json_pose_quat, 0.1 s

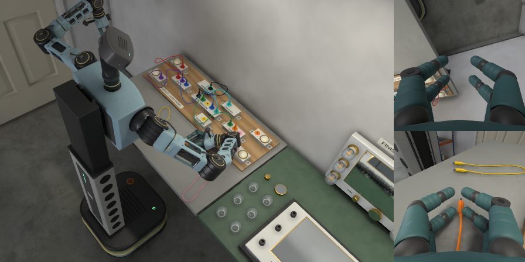R 326 -183 39, -58 74 -33, 79 62 0, 9, tips 19 -14 129, 19 11 128, -19 12 129, -19 -13 128. L 336 528 229, 13 -5 -99, 33 95 0, 33, tips 19 25 131, 19 -25 131, -19 -25 131, -19 24 131. Base. Camera -440 -940 1500, 45 42 -79, 74 -66 7
{"right": {"position": [0.326, -0.183, 0.039], "rotation": [0.519, -0.359, -0.734, -0.251], "gripper": 0.009, "thumb": [0.019, -0.014, 0.129], "index": [0.019, 0.011, 0.128], "middle": [-0.019, 0.012, 0.129], "ring": [-0.019, -0.013, 0.128]}, "left": {"position": [0.336, 0.528, 0.229], "rotation": [0.069, 0.165, 0.984, -0.012], "gripper": 0.033, "thumb": [0.019, 0.025, 0.131], "index": [0.019, -0.025, 0.131], "middle": [-0.019, -0.025, 0.131], "ring": [-0.019, 0.024, 0.131]}, "base": [0.000, 0.000, 0.000]}

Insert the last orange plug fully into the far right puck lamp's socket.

{"right": {"position": [0.322, -0.178, 0.027], "rotation": [0.518, -0.359, -0.734, -0.251], "gripper": 0.012, "thumb": [0.019, -0.019, 0.131], "index": [0.019, 0.019, 0.131], "middle": [-0.019, 0.019, 0.132], "ring": [-0.019, -0.019, 0.131]}}
